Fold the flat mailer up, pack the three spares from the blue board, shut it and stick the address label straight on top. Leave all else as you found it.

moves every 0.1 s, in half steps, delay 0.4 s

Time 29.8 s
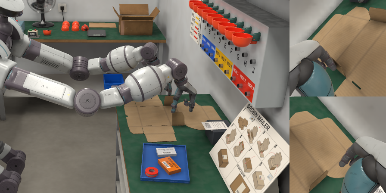C524 R561714684486599492585516550061t522502653i521613655m509555593e448684628 L534721751485599504404485524060t522497653i521387655m509446593e416702783

L539450500
L563466479
L575488469
L569508477
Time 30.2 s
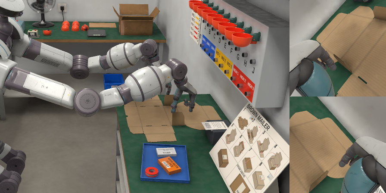C524 R561714684486599492585516550061t522502653i521613655m509555593e448684628 L534717756485599504404485523060t522497653i521387655m509446593e415701786

L552516494
L525516505
L508506504
hold
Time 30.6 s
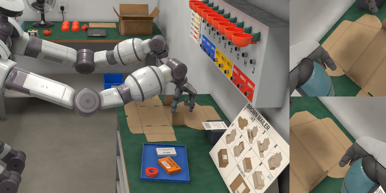C524 R561714684486599492585516550061t522502653i521613655m509555593e448684628 L547711752484599503404484524060t522497653i521387655m509446593e424689778

hold
hold
hold
R502500499 L500502500
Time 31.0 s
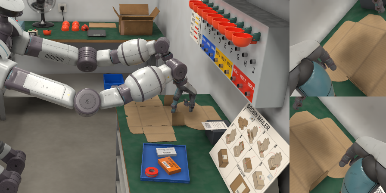C524 R561714684486599492585516550061t522502653i521613655m509555593e448684628 L552713752484599504404484524060t522497654i521387655m509446593e428684773

R502500499 L502502499
hold
hold
hold
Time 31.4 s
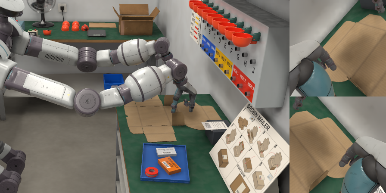C524 R561714684486599492585516550061t522502653i521613655m509555593e448684628 L552713752485599504404484524060t522497654i521387655m509446593e428684773

R501538502 L500538500
R499576503 L502574499
R498588504 L499588498e487534502
R496566501 L496564498
R482536498 L482536498
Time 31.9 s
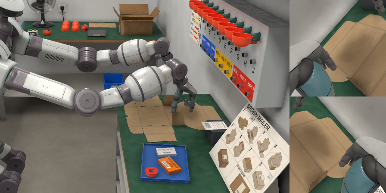C524 R561714684486599492585516550061t522502653i521613655m509555593e448684629 L553714752485599504404485524060t522497653i521387655m509446593e428685772

R468512495e484530470 L471512496
R467500494 L466502496
R469500494 L467500494
R466504496 L465502495
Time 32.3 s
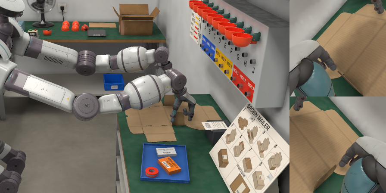C524 R561729685486599492585516550061t522502653i521613655m509555593e446690629 L552728752484599504404484524060t522497654i521387655m509446593e426690773

R462502497 L461502495
R459500494 L458502495
R458498492 L455500494
R462500494i501499500 L462500494
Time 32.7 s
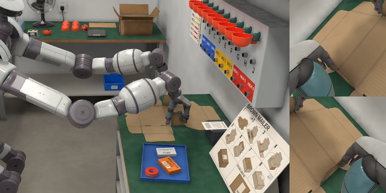C524 R554730683487599492585515550062t522502653i521614655m509555593e442698621 L545730751485599504404485523061t522497653i521386655m509446593e420698778

R471500496 L471502496499498503500i501502500
R484502498i500499500 L484500498
R494500499
hold
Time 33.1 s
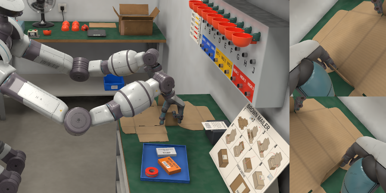C524 R545730682487599492585515550062t522502653i521614655m509555593e437704616 L536730749486599504404485523061t522497653i521386655m509446593e414705782

L500500500
hold
Li499500500
hold
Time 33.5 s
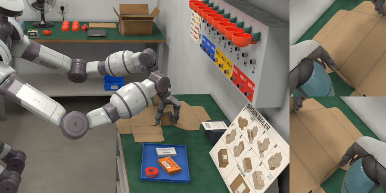C524 R542731682486599492585516550061t522502653i521613655m509555593e437705614 L533730749485599504404484522060t522497654i522387655m509446593e413706783

Li500499500
hold
hold
R511460502 L508456502
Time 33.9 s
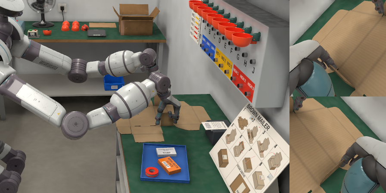C524 R542731682486599492585516550061t522502653i521613655m509555593e437705614 L533730749484599504404484523060t522497654i522387654m509446593e413706783

R517422503500498500500 L516416502500502500500
R502402503499496498500 L509404496499506498500
R475420502497492495500 L497432488500512500500
R443446505493484490500 L490466478500524500500
R417472505491476487500 L488494467500534500500
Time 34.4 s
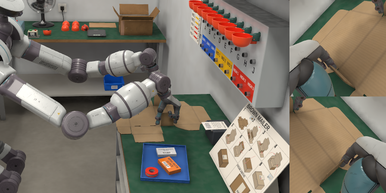C524 R544725682486599492585516550061t522502653i521613655m509555593e439701616 L534724749485599504404484523060t522497654i522387655m509446593e416701783

R401498507490470485500e465540441 L485512464500538500500
R399504508490468485500 L485512464500540500500
R396512507488470486500 L484514465498540501500
R397518509488470489500 L485514467498538501500
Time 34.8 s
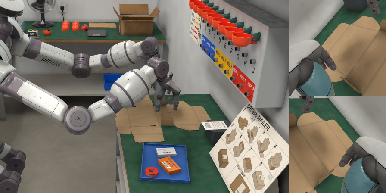C524 R536710683493599488581513557061t522502653i521613655m509555593e438702610 L534712746486599505408485535060t522497654i522387655m509446593e418698782

R397524509488468489500 L485516467498538501500
R396524507488468489500 L487516466500538500500
R396526507487470487500 L484516465500538500500
R398528506488470486500 L484514465498540501500
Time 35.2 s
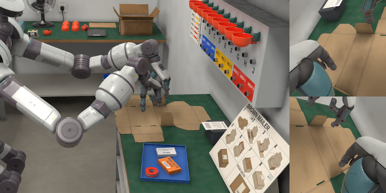C524 R518711684507598481570509571061t522502653i521613655m509555593e432708601 L531715739488599509419485557060t522497654i522387655m509446593e419699781

R396530507488468489500 L483514468498540501500
R398530506488468489500 L485514467498538501500
R402528506488472489500 L486516468500536500500
R410526505491474490500 L485514471500532500500
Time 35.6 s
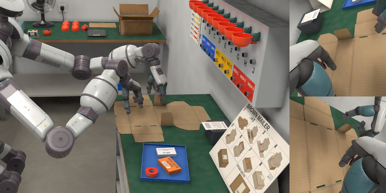C524 R497715685522594475553510584061t522502653i521613655m509555593e423714591 L528718732491599513438484577060t522497654i522387655m509446593e419699778

R426522504492478491500 L487512477501526502500
R445518504493482493500 L490508482499520503500
R471510503 L498504489498512501500
hold
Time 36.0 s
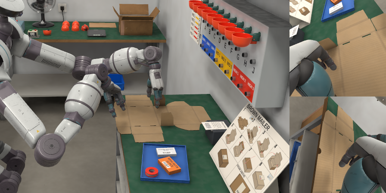C524 R477721686537589474535513593061t522502653i521613655m509555593e415718582 L525721725495599514463485592060t522497654i522387655m509446593e421698775

R500502500 L500502500
hold
R500502500 L498504501
R497514499 L499520498
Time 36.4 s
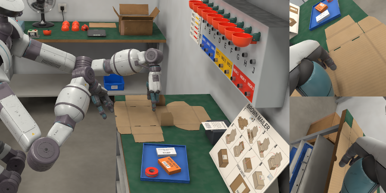C524 R465724687546585475524516596061t522502653i521613655m509555593e410719577 L523723721497599515477485596060t522497654i522387655m509446593e422698772

R496530498 L498538494
R498546497 L500542493
R502554499 L501534494
R503556501 L499524496500502500500
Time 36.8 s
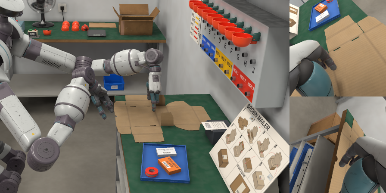C524 R465724687545586475524516596061t522502653i521613655m509555593e410719577 L523723721497599515477485596060t522497654i522387655m509446593e422698772

R503552501 L498518497
R502532499 L499512498
hold
L500512500503500501500
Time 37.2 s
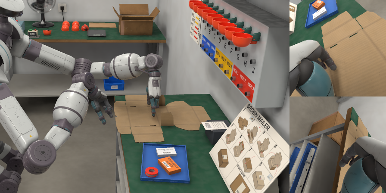C524 R465733686545586474524516596061t522502653i521613655m509555593e406722576 L523731720496599515477485596060t522497654i522387655m509446593e421701771

hold
R504500502
R511502502 L498518501
R519504504 L500524500i500498500
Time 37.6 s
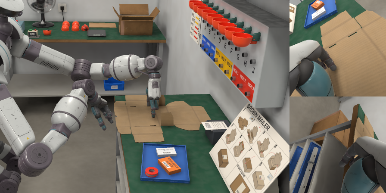C524 R465740686545586475524516596061t522502653i521613655m509555593e403724575 L523732720497599514478486597060t522497654i521388654m509446593e420702771

R521500503
R517494500 L501524502i501497501
R512484499
R508474502 Li501496500
R511464502
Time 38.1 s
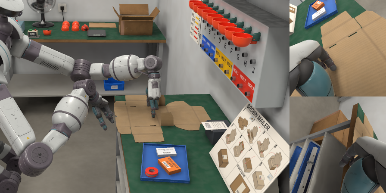C524 R467740687545586475524516596061t522502653i521613655m509555593e404724576 L523732720498599512478487597059t522497654i521389654m509446593e420703771

R518458502i500501500 L500524500i501495499
R527456504
R537456504i498503499
R551460504i496504499 Li501495500
